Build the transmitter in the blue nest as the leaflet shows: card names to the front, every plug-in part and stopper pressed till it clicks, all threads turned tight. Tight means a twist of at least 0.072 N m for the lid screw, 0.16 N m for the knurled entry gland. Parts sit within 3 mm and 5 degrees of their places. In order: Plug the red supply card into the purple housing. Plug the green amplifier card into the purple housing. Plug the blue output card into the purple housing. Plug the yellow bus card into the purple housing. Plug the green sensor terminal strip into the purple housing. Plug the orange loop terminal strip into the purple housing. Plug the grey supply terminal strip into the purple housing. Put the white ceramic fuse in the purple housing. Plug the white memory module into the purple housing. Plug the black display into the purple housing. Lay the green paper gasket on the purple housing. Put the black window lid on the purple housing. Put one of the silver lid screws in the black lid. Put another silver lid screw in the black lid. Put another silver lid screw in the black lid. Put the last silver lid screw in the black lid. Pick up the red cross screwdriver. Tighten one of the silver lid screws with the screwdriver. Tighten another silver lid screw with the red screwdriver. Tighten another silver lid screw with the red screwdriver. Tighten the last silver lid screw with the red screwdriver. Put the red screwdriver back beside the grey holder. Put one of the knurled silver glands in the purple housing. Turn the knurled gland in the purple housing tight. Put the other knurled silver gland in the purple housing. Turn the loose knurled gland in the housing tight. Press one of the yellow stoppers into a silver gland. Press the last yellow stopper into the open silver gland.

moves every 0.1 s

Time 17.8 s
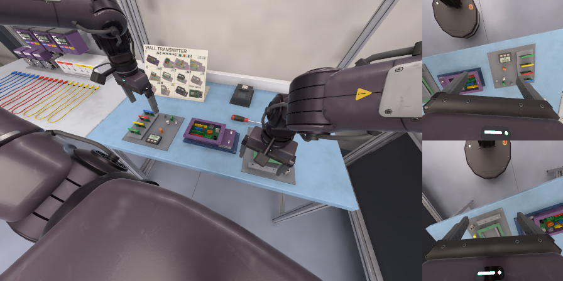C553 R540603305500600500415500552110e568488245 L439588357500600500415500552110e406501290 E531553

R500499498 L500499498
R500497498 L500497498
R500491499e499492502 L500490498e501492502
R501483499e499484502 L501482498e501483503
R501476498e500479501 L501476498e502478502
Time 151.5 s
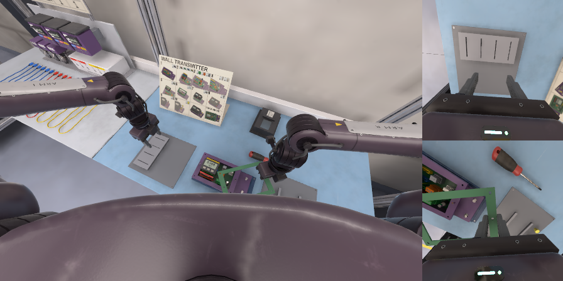C560 R553645291502600498598499518019e622552277 L435644334500600500541500591064e387541287 E500560

R448491499502532501500e457487558
R450494500501532501500e451488553
R453498500501530501500e449490544
R463505499501525501500e457498532
R476512499501520501500
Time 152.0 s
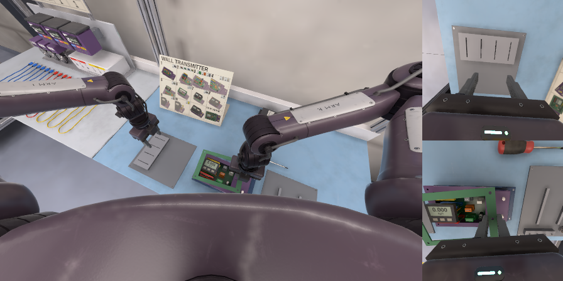C560 R530645291501600500594499466019e598547303 L436644333501600500541500591064e388541287 E500560

R489515499501512501500
R498514499 L502499499
R501508499500501501500
hold
hold
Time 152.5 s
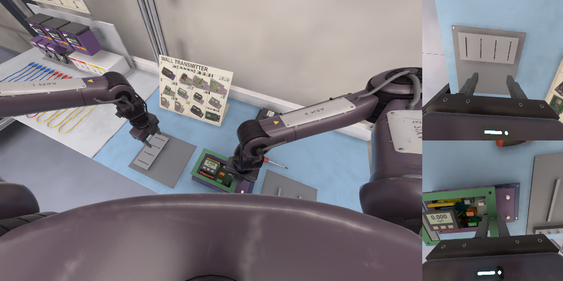C560 R528650291500600500591500459019e594552305 L435644334500600500541500591064e387541287 E500560

hold
R501500499501500500500
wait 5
R501499499
hold
hold
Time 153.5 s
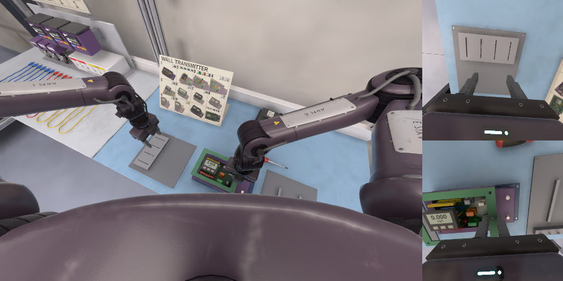C560 R528650291500600501591500459019e594552305 L435644334500600500541500591064e388541287 E500560

hold
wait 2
R501508499
R501517498
R501518498
R501514499
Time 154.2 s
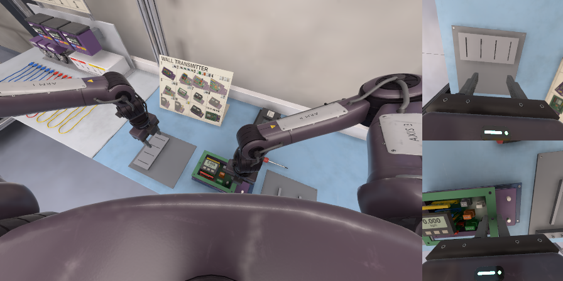C560 R529655291500600500591500459019e594556305 L435644334500600500541500591064e388541287 E500560

R500510500
R500508499
R501507499
R501507499
hold
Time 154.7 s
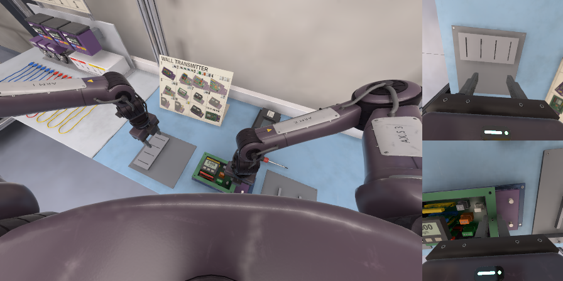C560 R529661291500600501591500459019e593559305 L435644334500600500541500591064e388541287 E500560

hold
hold
R500501499500500500510
R500501499500500500505
hold
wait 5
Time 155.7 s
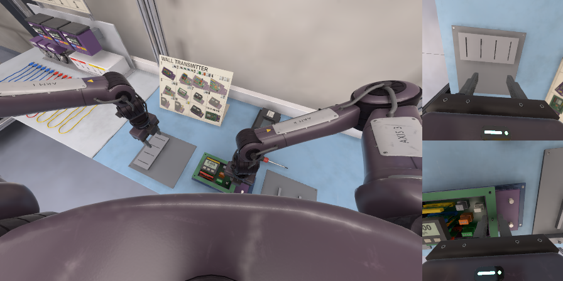C560 R528661291500600500591500459024e593559305 L435644334500600500541500591064e388541287 E500560

R501490500500498500510
R503480503500495500500e506483500
R512478516500489500500e515477494
R521483530500484500500e523478488
R526491539500481500500e522482486
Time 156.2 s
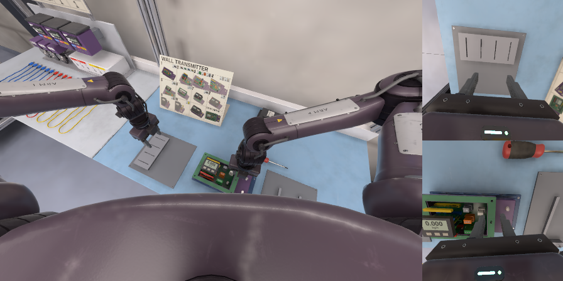C560 R533653299500600500596500473034e599551302 L435644334501600500541500591064e388541287 E500560

R529497543500479500500
R530500545500479500500
R529501545500479500500
R529501544501478500500
R529502544501478500500
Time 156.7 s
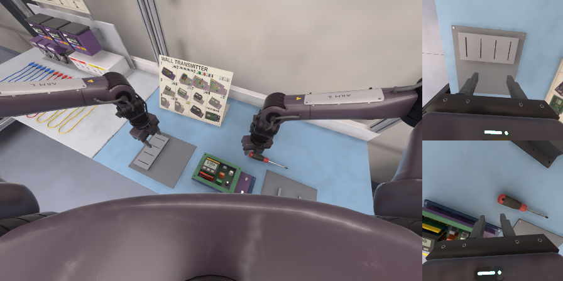C560 R547653321500600500600500509034e606546296 L435644334500600500541500591064e387541287 E500560

R529502545500478499500
R529501544500479499500e491494507
R529501545501479500500
R529501545501478500500e489504509
R529501543500478500500e486509511
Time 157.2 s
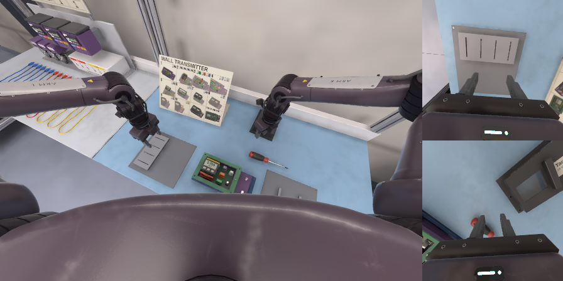C560 R563654346500600500588500548034e603544298 L435644333500600500541500591064e387541287 E500560

R529502543500479500500e483511513
R528502544501479500500e477514515
R528501544501479500500e473517519
R526501539500481500500e465518518
R522501533500483499500e461523517
